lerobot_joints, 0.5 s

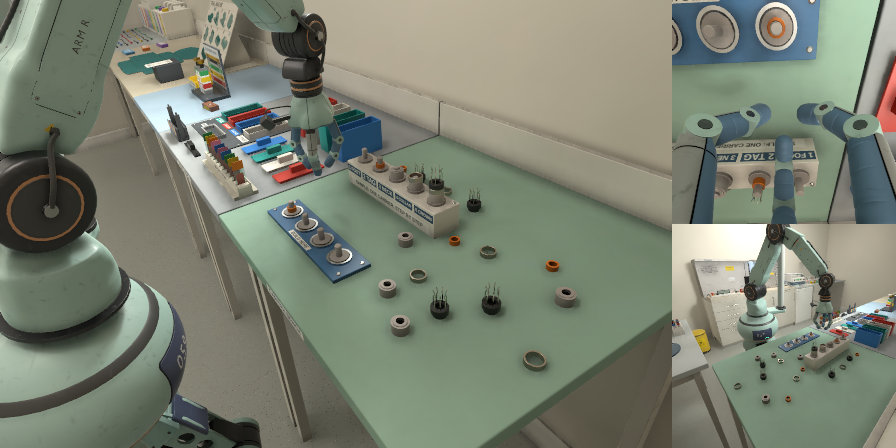R joints -38 25 106 -6 43 -33, 367 295 94, 0 1 -100, 26 96 1, 28, tips 0 -22 147, 19 11 146, -19 11 146. Torso joints 277. Base. Camera 259 -559 497, 13 83 -54, 97 -22 -11
{"j1.pos": -37.7, "j2.pos": 25.1, "j3.pos": 105.9, "j4.pos": -6.4, "j5.pos": 42.8, "j6.pos": -32.7, "grip.pos": 20, "thumb_x.pos": 0.0, "thumb_y.pos": -22.1, "thumb_z.pos": 146.7, "index_x.pos": 19.0, "index_y.pos": 11.0, "index_z.pos": 146.2, "middle_x.pos": -19.1, "middle_y.pos": 10.9, "middle_z.pos": 146.0, "t1.pos": 277.5, "forward.pos": 0.0, "left.pos": 0.0, "turn_left.pos": 0.0}

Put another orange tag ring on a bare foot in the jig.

{"j1.pos": -34.4, "j2.pos": 37.6, "j3.pos": 77.6, "j4.pos": -4.9, "j5.pos": 58.3, "j6.pos": -35.9, "grip.pos": 20, "thumb_x.pos": 0.0, "thumb_y.pos": -21.7, "thumb_z.pos": 146.1, "index_x.pos": 18.7, "index_y.pos": 11.3, "index_z.pos": 145.8, "middle_x.pos": -19.5, "middle_y.pos": 11.3, "middle_z.pos": 146.2, "t1.pos": 277.4, "forward.pos": 0.0, "left.pos": 0.0, "turn_left.pos": 0.0}
